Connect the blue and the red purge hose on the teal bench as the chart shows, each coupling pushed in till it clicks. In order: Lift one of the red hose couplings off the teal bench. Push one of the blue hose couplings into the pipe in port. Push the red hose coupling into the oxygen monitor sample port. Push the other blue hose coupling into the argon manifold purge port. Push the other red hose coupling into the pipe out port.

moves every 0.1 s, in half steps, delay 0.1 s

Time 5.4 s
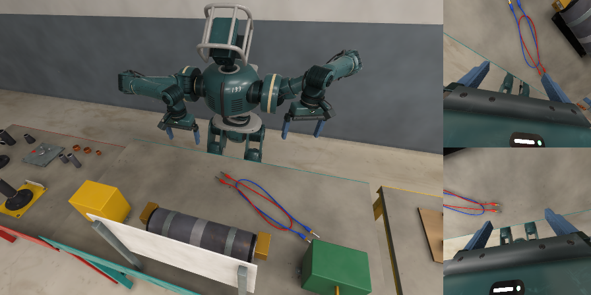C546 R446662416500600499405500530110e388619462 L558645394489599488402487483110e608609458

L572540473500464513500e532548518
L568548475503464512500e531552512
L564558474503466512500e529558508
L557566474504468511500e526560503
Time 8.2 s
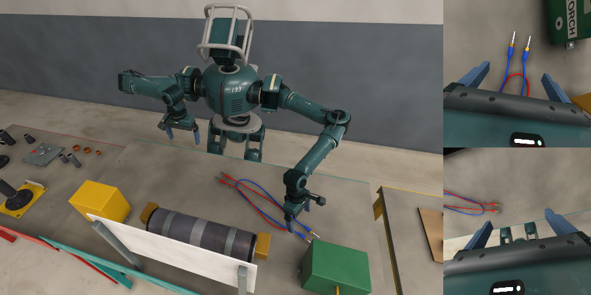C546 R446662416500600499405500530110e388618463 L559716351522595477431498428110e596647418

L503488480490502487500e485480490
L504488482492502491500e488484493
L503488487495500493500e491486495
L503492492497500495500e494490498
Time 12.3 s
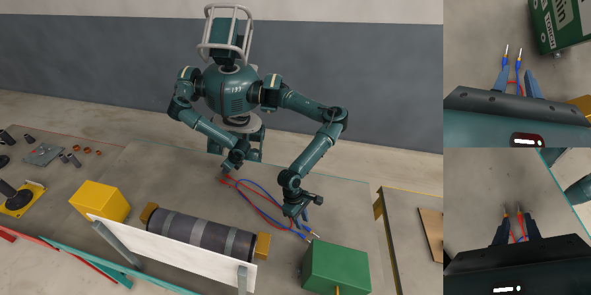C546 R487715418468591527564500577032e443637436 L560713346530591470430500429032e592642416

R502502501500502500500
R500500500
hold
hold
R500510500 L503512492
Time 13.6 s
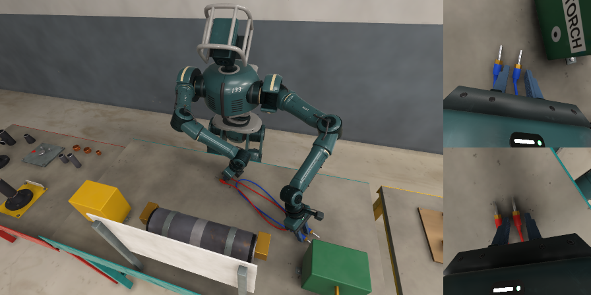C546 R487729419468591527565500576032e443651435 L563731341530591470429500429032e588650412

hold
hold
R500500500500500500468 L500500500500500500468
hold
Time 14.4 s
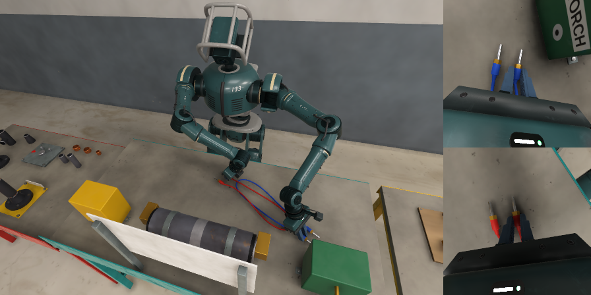C546 R487729419468591527565500576014e443651435 L563731341530591470429500429014e588649412

hold
hold
hold
hold
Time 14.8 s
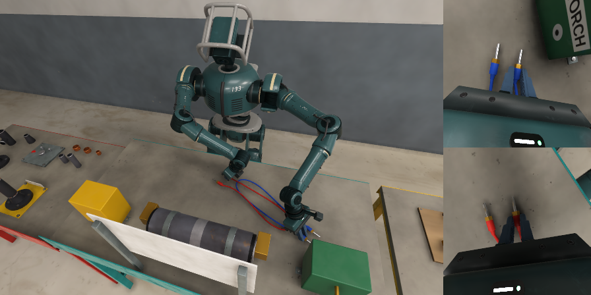C546 R487729419468591527565500576014e443651435 L563731341530591470429500429014e588649412

hold
hold
hold
hold
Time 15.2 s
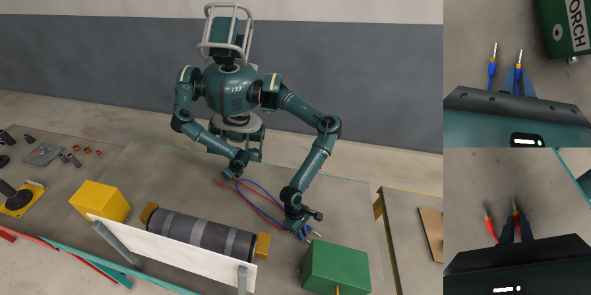C546 R487729419468591527565500576014e443651435 L563731341530591470429500429014e588649412

hold
hold
hold
hold
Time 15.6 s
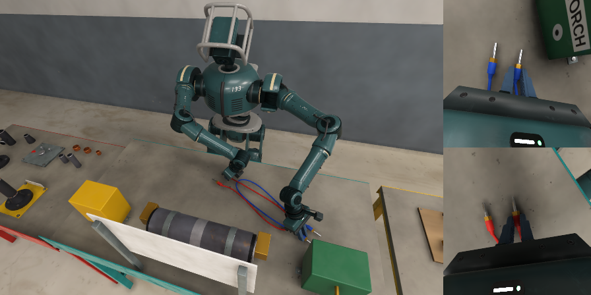C546 R487729419468591527565500576014e443651435 L563731341530591470429500429014e588649412

R495484496500498500500 L497488510
R487466494502496501500 L491474521500502500500
R475442490502490501500 L478464521500514500500
R467422484500484503500 L465460515501528498500
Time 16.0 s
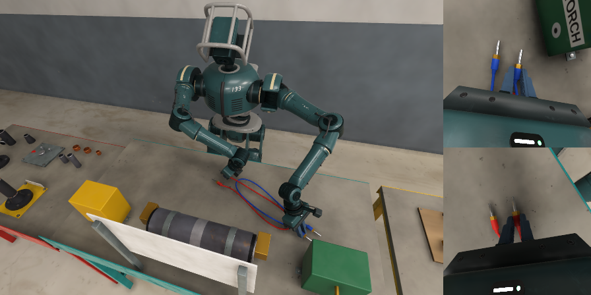C546 R484722417467590526562500579014e440646435 L561726345528591468426499433014e591647414

R461410482502480504500 L457464512501536498500
R458406482503478502500 L459472510500538500500
R457406481503478502500 L459480510500538500500
R457406481502478504500 L457482509500538500500
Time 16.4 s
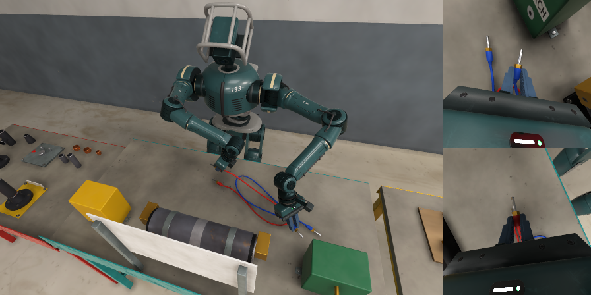C546 R477705414462590522550500587014e435637436 L553720347520591463412500453014e592645415

R457406481502478504500e486428524 L454486510500538500500
R458404482502476504500e495416532 L454486510500538500500
R459404480502478504500e497420536 L454488510500538500500
R458406479502478504500e499424537 L453488508499540502500
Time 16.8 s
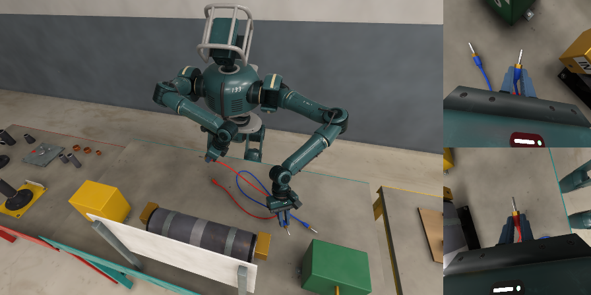C546 R466681409455588515532500595014e431617443 L541717349507590458401500484014e593644416

R459412480502480504500e500430541 L453492511500540500500
R464420484500482503500e500442538 L453490511500538500500
R473440489500486503500e497464526 L454490510500536500500
R481462492500490503500 L460492509500534500500
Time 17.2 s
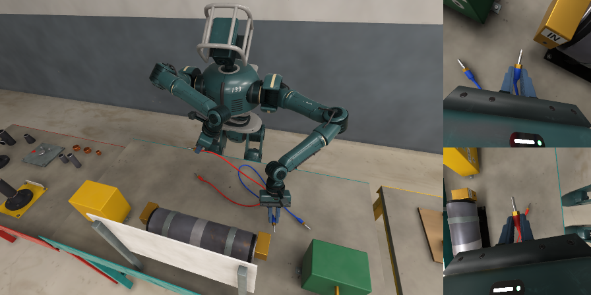C546 R459665406452587510520500598014e431607449 L532715351496590457400500509014e593643416

R491482495 L469494506502526501500
L479496504502516501500
L490498503500508500500
hold
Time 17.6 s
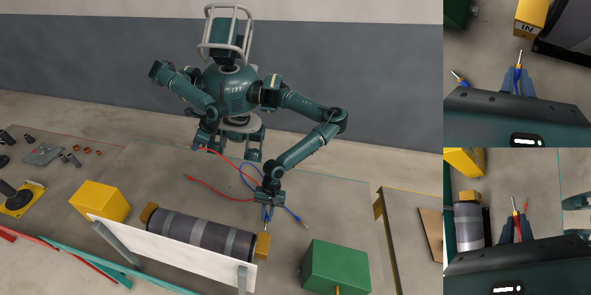C546 R457662405451587508517500599014e430604451 L526714352488590459404500527014e592643415

hold
R500500500 L500500500
hold
hold
L502498488
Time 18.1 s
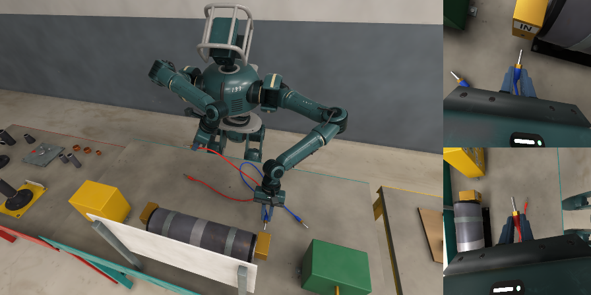C546 R457662405451587508517500599014e430604451 L526714352488590459404500527014e592643415

L503498477
L500498474
L497500478
L495500483
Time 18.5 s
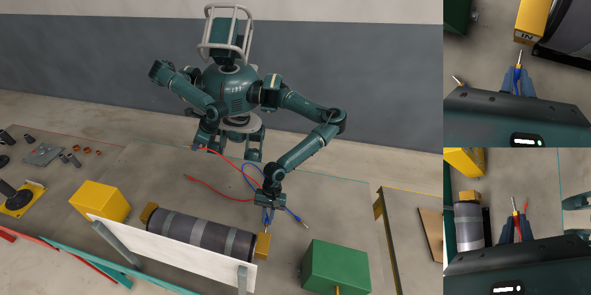C546 R457662405451587508517500599014e430604451 L526713348489590459404500526014e590643414

L496500486
L496498486500500500500
L496498489
L498500493
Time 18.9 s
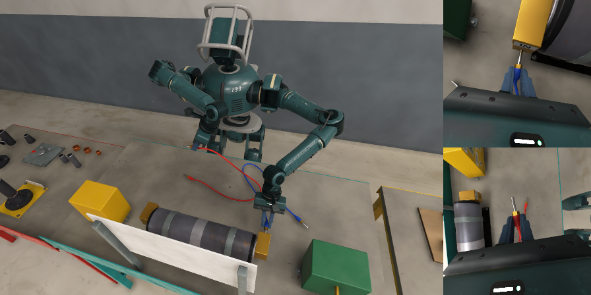C546 R457662405451587508517500599014e430604451 L525713345489590459404500527014e588643412

L501500496500500500500
hold
hold
hold
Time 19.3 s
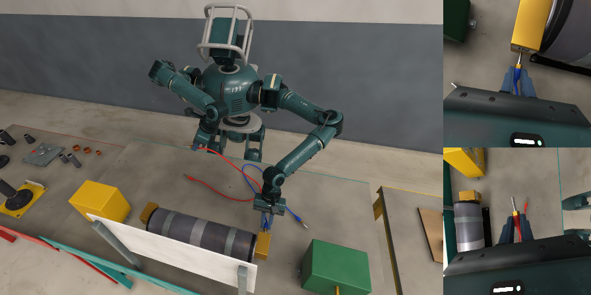C546 R457662405451587508517500599014e430604451 L525713344488590459404500527014e587643412

hold
L499500492
L497500485
L493500479
L494500475
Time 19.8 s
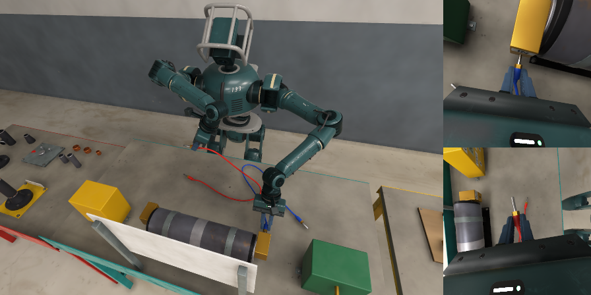C546 R457662405451587508517500599014e430604451 L525713343488591459404500527014e586643411

L491500473
L492500471
L490500467e480498489
L489500466e482498491
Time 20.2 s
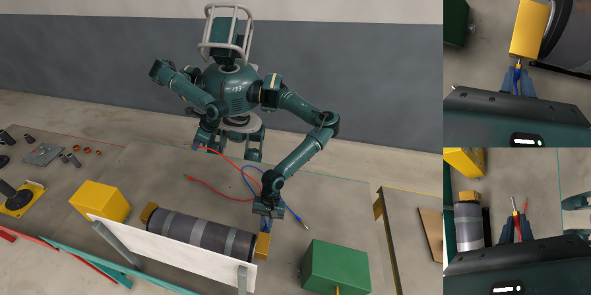C546 R458661406450587508517500599014e430604451 L524713341489591461404500527014e583644410

L491500475e487496494
hold
hold
hold
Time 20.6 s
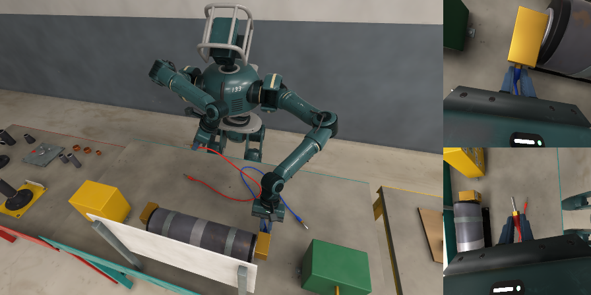C546 R458661406450586508517500599014e430605451 L524713338489591461404500527014e581643409

L498500493
L499500502
L499500504
hold
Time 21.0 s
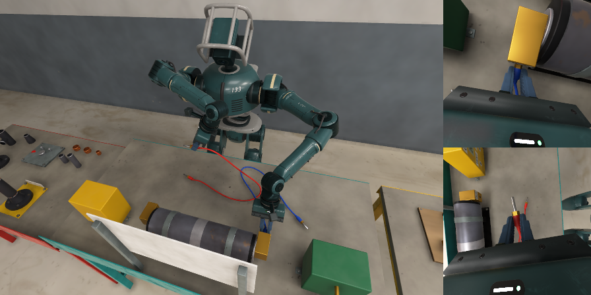C546 R457662405451587509517500599014e430605451 L524713338489591460404500527014e583643409

hold
L500498503500500500518
hold
hold
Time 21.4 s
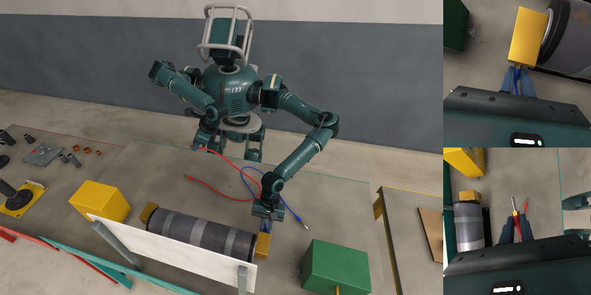C546 R457662405451587509517500599014e430605451 L524713338489591459404500527018e583643410

L499502502
L499500502
L503488510
L509470517500498500500
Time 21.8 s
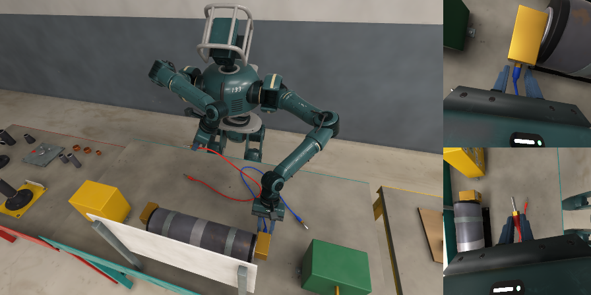C546 R457662405451587508517500599014e430605451 L524713339489591459404500527032e583643410

L519452525500490500500
L526442531500480500500
L545458530500472500500
L563484530500466500500
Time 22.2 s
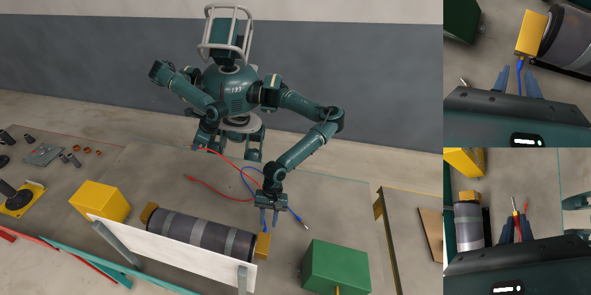C546 R457662405451587509517500599014e430605451 L527704344492590458402500520032e588639413

L571502526500464500500
L573508524500464500500
L570516525500464500500
L567522525500464500500
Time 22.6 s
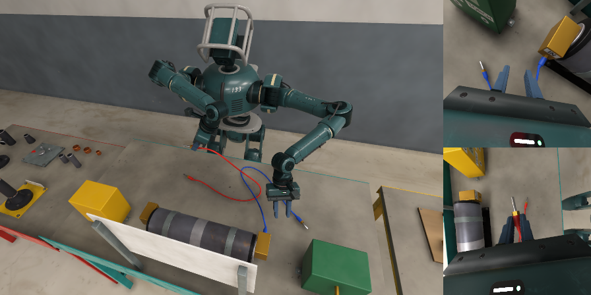C546 R457662405451587509517500599014e430605451 L542702350503590457400500493032e597639420

L564532523501464498500
L559540522501464498500
L552544521500466500500e514510514
L543542519500470500500
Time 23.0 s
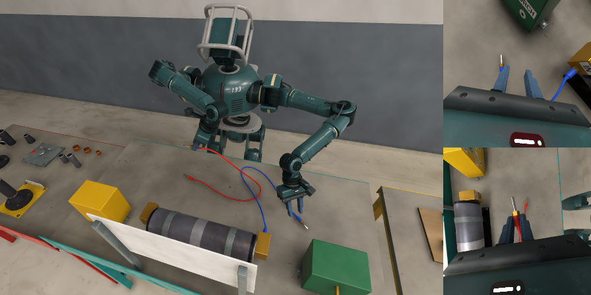C546 R457662405451587508517500599014e430605451 L557710356516590460407500463032e604643426

L530534514500478500500
L519524508500486500500
L509512505500492500500
hold
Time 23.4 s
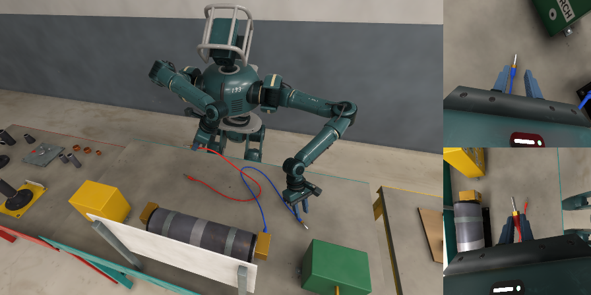C546 R457662405451587508517500599014e430605451 L563717359521591463413500451032e605645426

hold
hold
hold
L500516500
L502534501
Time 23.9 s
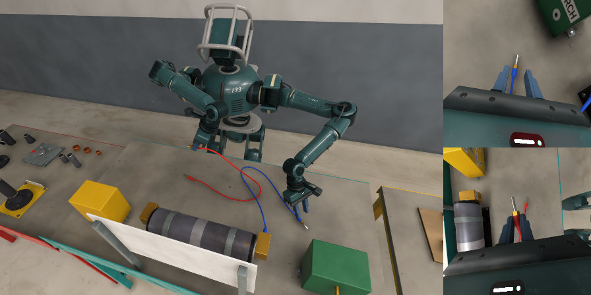C546 R457662405451587508517500599014e430605451 L563717359521591463414500449032e605645426

L502550504
L500558503
L499548502
L500530500
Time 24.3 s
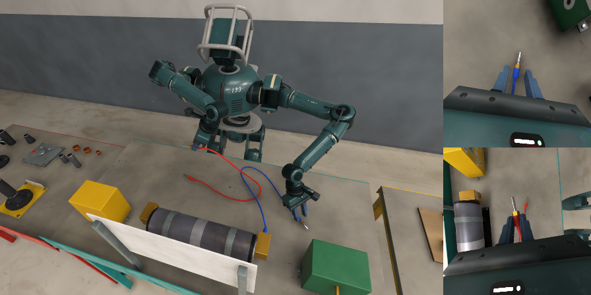C546 R457662405451587508517500599014e430605451 L563727360522591464414500449032e603648425

L500514500
hold
hold
L500500500500500500468
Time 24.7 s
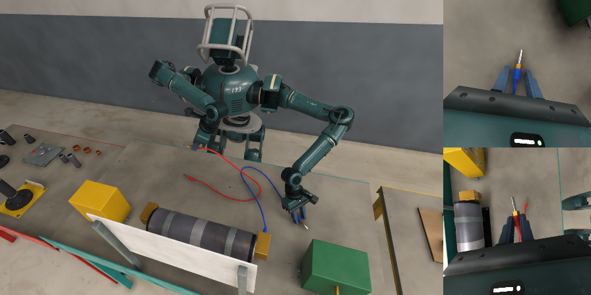C546 R457662405451587508517500599014e430605451 L563731360521591463414500449032e603649424

hold
hold
hold
hold
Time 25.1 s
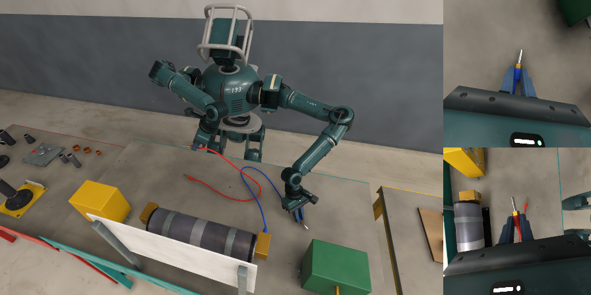C546 R457662405451587508517500599014e430605451 L563731360521591463414500449014e603649424

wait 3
R483492499500498500500e497484510 L505486494
R462482500500498503500e490472523 L513472487501504498500
R435468505501496506500e472470529 L522464479503512492500
R414458506501494508500 L530468472506520487500
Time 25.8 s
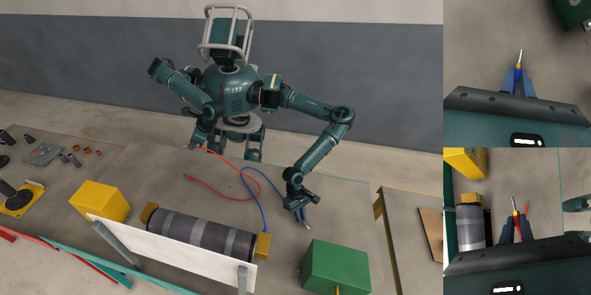C546 R453660405450586508516500599014e429602454 L565728358521591463413500450014e603648424

R402452504501494511500 L530474468508526483500
R399452504501496511500 L530482468506528482500
R397452505501496511500 L533490468505530481500
R397450505501494511500e455484541 L535494466503530480500
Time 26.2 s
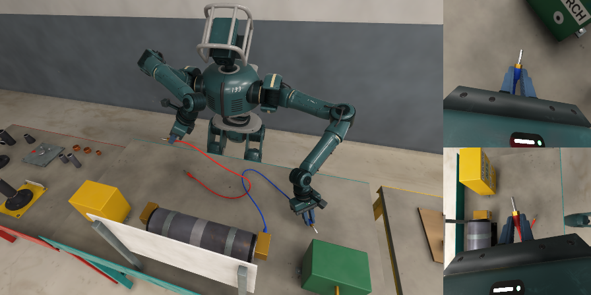C546 R433650406443582507512500599014e418597461 L571723352525590464406513467014e603646424

R397450505501494511500e460484540 L535496466502528481500e498508499
R398450506501494511500 L535500466502528481500
R398450506501494511500 L535502466501530480500
R397450505501494511500 L533502468501530480500
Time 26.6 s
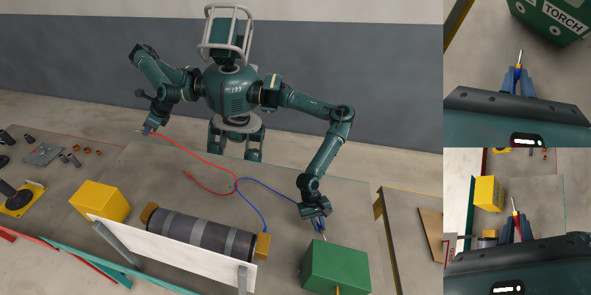C546 R411639407437577505508500600014e408594470 L579722344529587460404527489014e603647424

R397450505501494511500 L533502468499530482500
R398452503500494513500 L533502468498530480500
R398452503500494513500 L533502468496528482500
R399452504500494510500 L528502471495524483500
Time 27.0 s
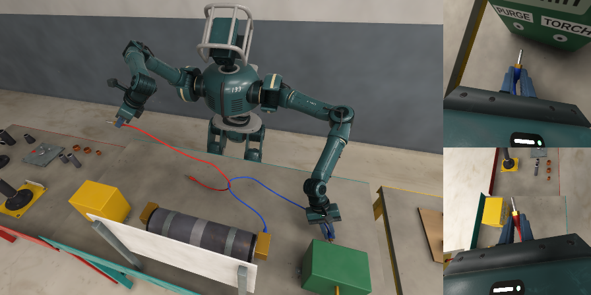C546 R388628408430572502503500600014e399594477 L586722337532582452410541510014e602648423

R404452505500494510500 L522502479496518489500
R409456505500494510500 L514502486498512493500
R432468502500496510500 L507500495498506496500
R456480501 L501500498
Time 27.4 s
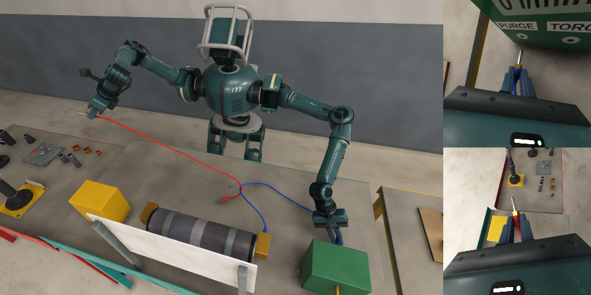C546 R365617409425566499499500600014e393596482 L591723332532578445416550522014e603648424

R480488499500498503500
R496496499
hold
hold
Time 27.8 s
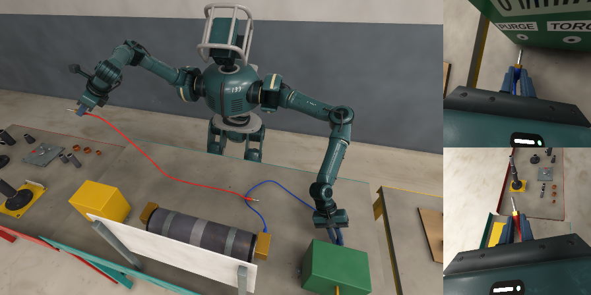C546 R361615409424564498497500600014e393596483 L592723332532577445417550522014e603649424

hold
hold
hold
hold
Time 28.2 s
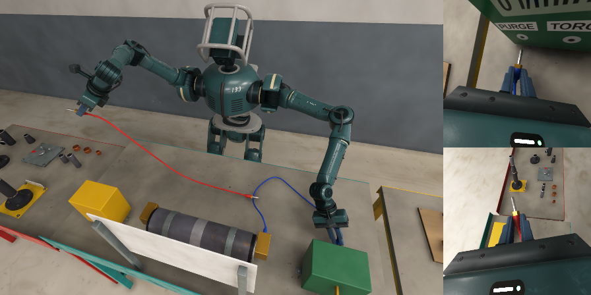C546 R361615409424564498498500600014e393596483 L591723332532577445416550522014e603649424

hold
hold
hold
hold
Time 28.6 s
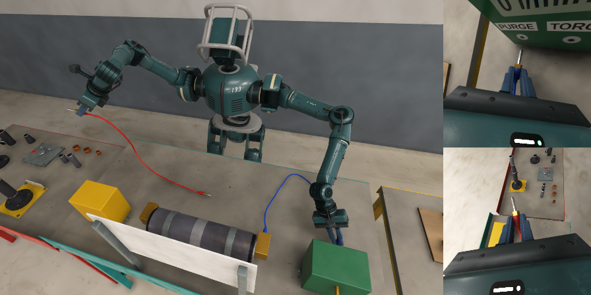C546 R361615409424564498498500600014e393596483 L591723332532577445416550522014e603649424

hold
hold
hold
hold
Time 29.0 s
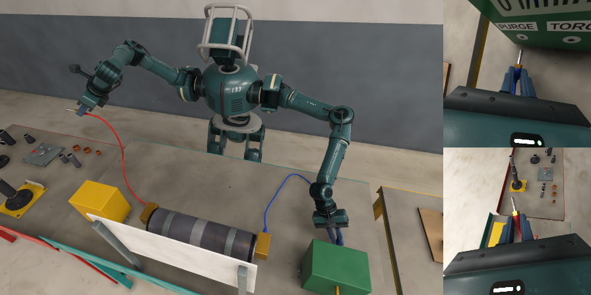C546 R361615409424564498498500600014e393596483 L591723332532577445416550522014e603649424

hold
hold
hold
hold
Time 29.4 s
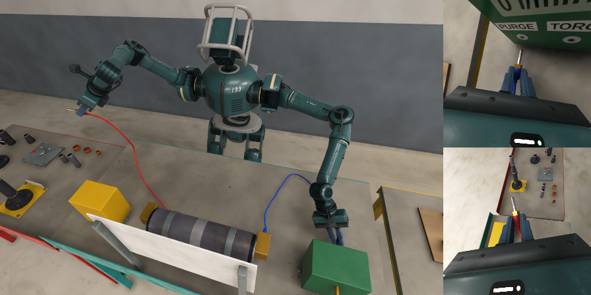C546 R361615409424564498498500600014e393596483 L591723332532577445416550522014e603649424

hold
hold
hold
hold
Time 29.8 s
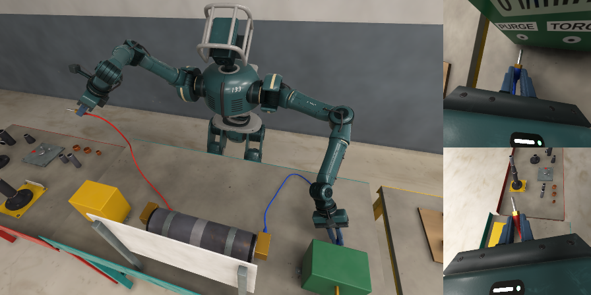C546 R361615409424564498498500600014e393596483 L591723332532577445416550522014e603649424

hold
R496490505499494502500
R493478509499486504500
R489462517499476504500e475504541
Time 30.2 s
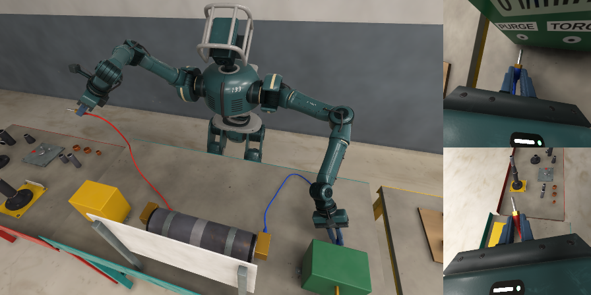C546 R360614410423564496494500600014e392595486 L591723332532577445416550522014e603649424

R484450520499468504500e465510551
R481444524498464506500e461516553
R481442524497464508500e463518553
R483440525497464508500e467520551
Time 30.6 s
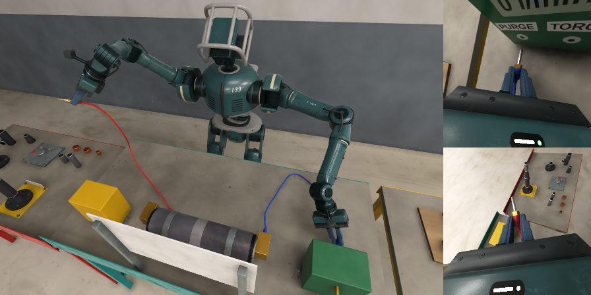C546 R357605414423561479474500596014e386597494 L591723332532577445416550522014e603649424

R486440527497462508500e467526545
R488442528497462508500e470526545
R490442533497462508500e473526540
R499444537495462506500e474528536
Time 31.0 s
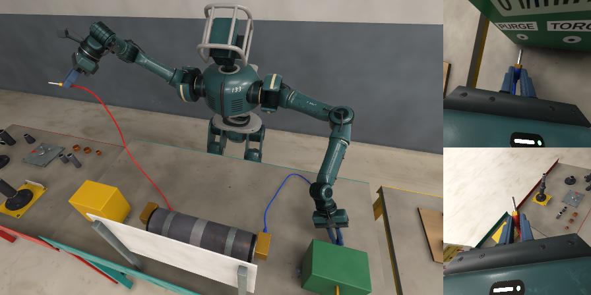C546 R354592420429556456448500585014e378603505 L591723332532577445416550522014e603649424

R506450543496464505500e477530533
R520458549498464503500e479528529
R533470555499462502500e480530525
R552490557504462498500e483530522
